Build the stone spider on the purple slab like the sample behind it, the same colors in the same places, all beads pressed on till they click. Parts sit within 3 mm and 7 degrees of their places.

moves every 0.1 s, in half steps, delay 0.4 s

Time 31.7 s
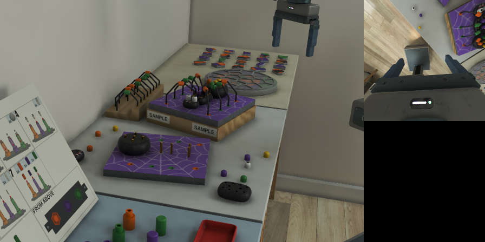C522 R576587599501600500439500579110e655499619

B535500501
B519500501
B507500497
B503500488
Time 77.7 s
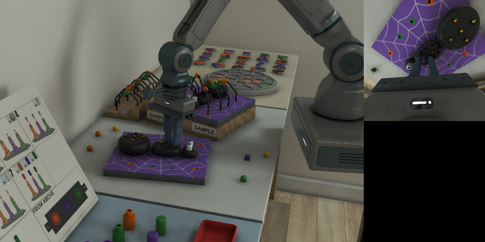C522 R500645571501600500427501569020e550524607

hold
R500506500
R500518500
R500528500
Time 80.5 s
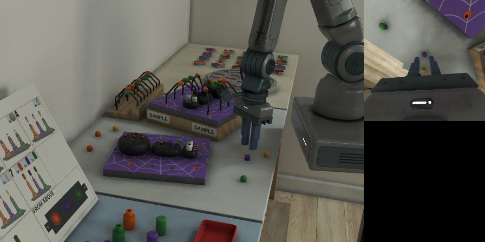C522 R552650578500600500448500585026e573507597

hold
R500512500
R498522501500502500500
R498530501
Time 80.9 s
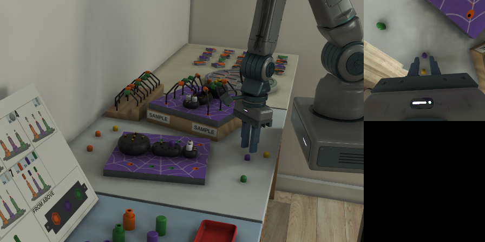C522 R552652578500600500448500585026e571508595

R497528499
R500522500
R499514498
hold
hold
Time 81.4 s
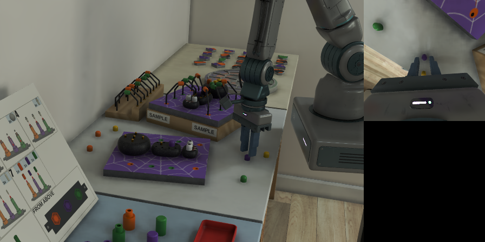C522 R552655579501600500449500586026e568511592

hold
R500500500500500500474
hold
hold
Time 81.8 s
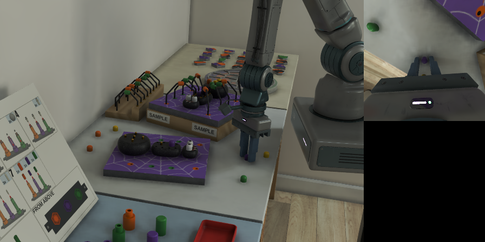C522 R552658578500600500449500586026e566513589

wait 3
R498482501
R491462500
R467446498
R438444495
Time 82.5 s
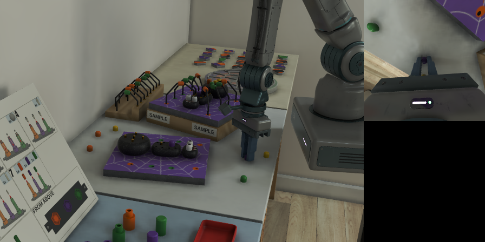C522 R552658578500600500449500586015e566513589

R404452491e495500557
R384460488e475514546
R372468488500498500500
R370468487
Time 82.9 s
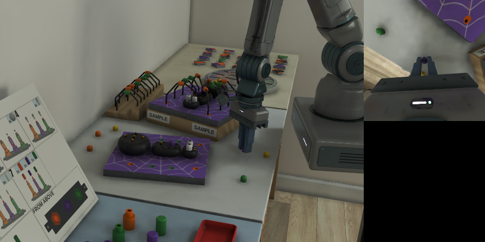C522 R548651578500600500449500586015e570509595

R370470487
R372472488
R381480488
R398490490
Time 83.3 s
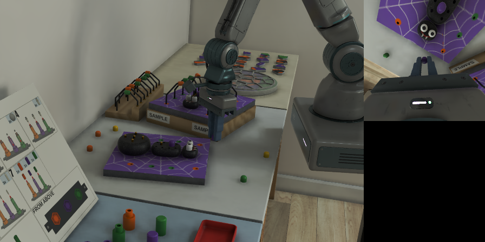C522 R525643575501600500448500585015e566511605

R427510492
R457526496
R483528498
R496520500
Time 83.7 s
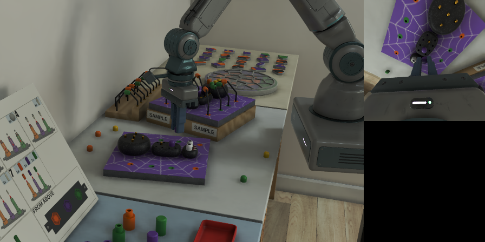C522 R500638573501600500448500585015e556518607

R500512500500498500500
R500508500
R500504500
hold
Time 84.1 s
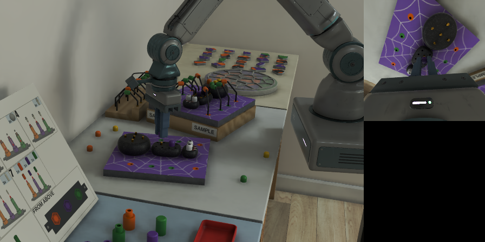C522 R492642572501600500448500585015e549525606

hold
R500504500
R502508499
R502512499
R500512500
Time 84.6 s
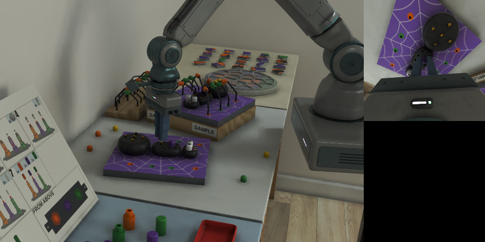C522 R492644572501600500447500585015e548526605

R500514500
R500514500
hold
hold
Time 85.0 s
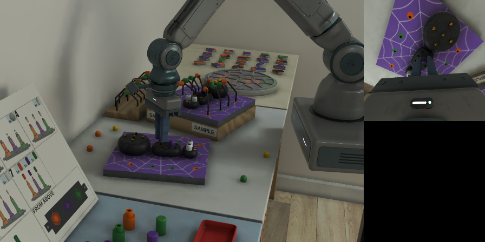C522 R493645572501600500447500585015e548526605

R500502500
hold
hold
R500502500500500500510
